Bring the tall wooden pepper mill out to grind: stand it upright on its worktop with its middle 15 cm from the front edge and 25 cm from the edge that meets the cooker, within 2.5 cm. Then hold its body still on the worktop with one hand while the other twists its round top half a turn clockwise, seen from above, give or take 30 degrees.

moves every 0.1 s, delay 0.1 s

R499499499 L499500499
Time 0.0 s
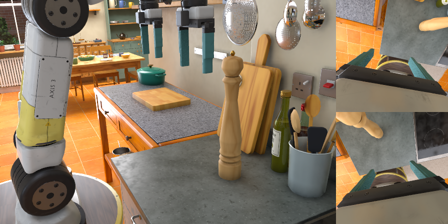C519 R516537448500600500541500409110e445495403 L484537519500600500541500409110e403495495

R498497500500498500500 L504504497500502498500
R498494501500496499500 L512511493500505495500
R498490501500493498500 L519518489500507491500
R497486501500491498500 L526523487499510488500
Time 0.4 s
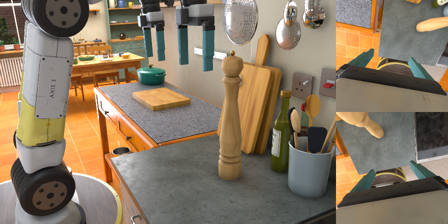C519 R516534449501600500547499412110e445495404 L489541516507600500535497406110e402494495

R496485502500490498500 L528524486499511487500
R497486502501489498500 L528524485499511487500
R497488502501489498500 L527523485500512487500
R497488502500489498500 L526522486500512486500
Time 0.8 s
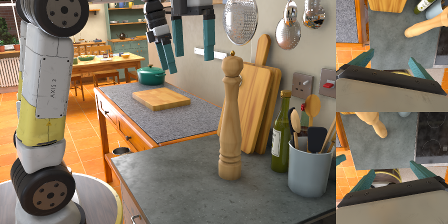C519 R515529450504600501559499419110e445495404 L501551511523597496520491402110e400494494

R496489502500489498500 L525521487499512486500
R496489503500489498500 L523519488499511486500
R496490502500489498500 L522518487499511486500
R496491502500489498500 L521516487499512487500
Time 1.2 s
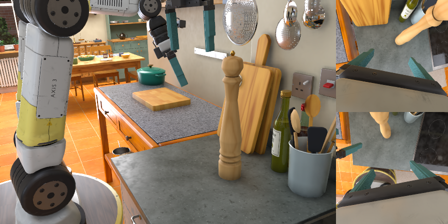C519 R514524451506600502572497430110e444495404 L512560505540591490500489401110e398494494

R496492503500489498500 L521515488499512487500
R496493504500489498500 L520515488499511486500
R495494503501489498500 L518513488499511486500
R495494503501490498500 L516512489500512487500
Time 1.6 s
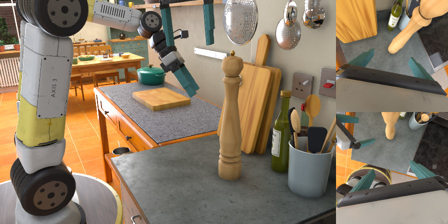C519 R513521453509600503582495443110e444494404 L521568500555581480481489403110e399494495

R496495503500490498500 L515511490500512487500
R496496503500489498500 L514510491499511487500
R495497503500489498500 L513508491499511487500
R495498503500491498500 L511507491499511487500
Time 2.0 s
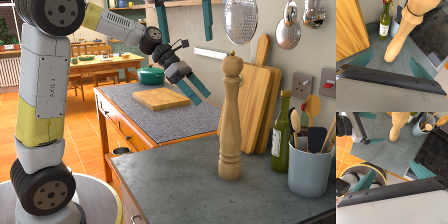C519 R511519454511599505590492458110e443494404 L528572496565570469462494408110e402495497

R496499503500493499500 L509505493499509489500
R496499502500494499500 L506503495500507492500
L503501496500505494500
R498499499500499500500
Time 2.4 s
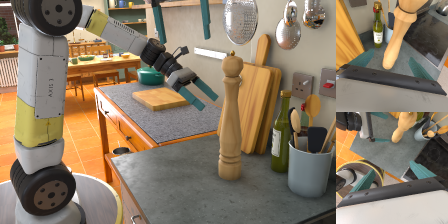C519 R510519455512599507594490467110e441494403 L532575493570560460450499413110e407497501

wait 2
R499500500 L499499499
hold
R498500499 L499499499
L498498498
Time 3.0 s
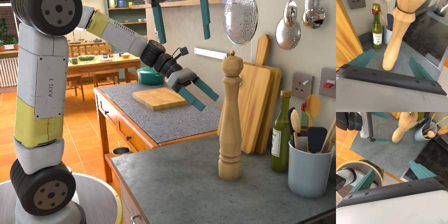C519 R510519456512599506594491468110e441494403 L532575493570558459450500414110e407497501

R498499499
hold
L499500500
hold
L505505496
